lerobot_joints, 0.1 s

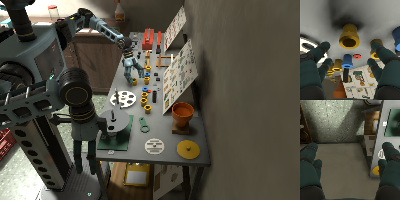R joints -15 106 31 105 -71 100 114, 404 -400 1148, 0 0 -100, 0 100 0, 112, tips 19 -66 131, 19 66 131, -19 66 131, -19 -66 131. L joints 96 88 -117 117 -89 47 70, 434 313 921, 30 -34 -89, 71 70 -3, 74, tips 19 47 134, 19 -44 134, -19 -44 134, -19 44 134. Torso joints 739. Base. Camera 588 -749 1631, -5 77 -64, 100 6 0
{"right_j1.pos": -15.3, "right_j2.pos": 106.4, "right_j3.pos": 31.0, "right_j4.pos": 105.5, "right_j5.pos": -70.6, "right_j6.pos": 99.6, "right_j7.pos": 113.8, "right_grip.pos": 100, "right_thumb_x.pos": 18.6, "right_thumb_y.pos": -65.9, "right_thumb_z.pos": 131.1, "right_index_x.pos": 18.6, "right_index_y.pos": 65.8, "right_index_z.pos": 131.2, "right_middle_x.pos": -18.6, "right_middle_y.pos": 65.8, "right_middle_z.pos": 131.2, "right_ring_x.pos": -18.6, "right_ring_y.pos": -65.8, "right_ring_z.pos": 131.2, "left_j1.pos": 96.0, "left_j2.pos": 88.4, "left_j3.pos": -116.5, "left_j4.pos": 117.4, "left_j5.pos": -88.9, "left_j6.pos": 46.5, "left_j7.pos": 69.9, "left_grip.pos": 67, "left_thumb_x.pos": 18.5, "left_thumb_y.pos": 46.6, "left_thumb_z.pos": 133.8, "left_index_x.pos": 18.6, "left_index_y.pos": -44.0, "left_index_z.pos": 133.9, "left_middle_x.pos": -18.6, "left_middle_y.pos": -44.3, "left_middle_z.pos": 133.6, "left_ring_x.pos": -18.6, "left_ring_y.pos": 44.4, "left_ring_z.pos": 133.7, "t1.pos": 738.6, "forward.pos": 0.0, "left.pos": 0.0, "turn_left.pos": 0.0}

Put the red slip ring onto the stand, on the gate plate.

{"right_j1.pos": -15.3, "right_j2.pos": 106.4, "right_j3.pos": 31.0, "right_j4.pos": 105.5, "right_j5.pos": -70.6, "right_j6.pos": 99.6, "right_j7.pos": 113.8, "right_grip.pos": 100, "right_thumb_x.pos": 18.6, "right_thumb_y.pos": -65.8, "right_thumb_z.pos": 131.2, "right_index_x.pos": 18.6, "right_index_y.pos": 65.7, "right_index_z.pos": 131.2, "right_middle_x.pos": -18.6, "right_middle_y.pos": 65.7, "right_middle_z.pos": 131.2, "right_ring_x.pos": -18.6, "right_ring_y.pos": -65.7, "right_ring_z.pos": 131.2, "left_j1.pos": 96.0, "left_j2.pos": 88.4, "left_j3.pos": -116.5, "left_j4.pos": 117.4, "left_j5.pos": -88.9, "left_j6.pos": 46.5, "left_j7.pos": 69.9, "left_grip.pos": 100, "left_thumb_x.pos": 18.5, "left_thumb_y.pos": 65.6, "left_thumb_z.pos": 130.8, "left_index_x.pos": 18.6, "left_index_y.pos": -65.9, "left_index_z.pos": 131.7, "left_middle_x.pos": -18.6, "left_middle_y.pos": -66.3, "left_middle_z.pos": 130.6, "left_ring_x.pos": -18.6, "left_ring_y.pos": 66.4, "left_ring_z.pos": 130.7, "t1.pos": 738.6, "forward.pos": 0.0, "left.pos": 0.0, "turn_left.pos": 0.0}
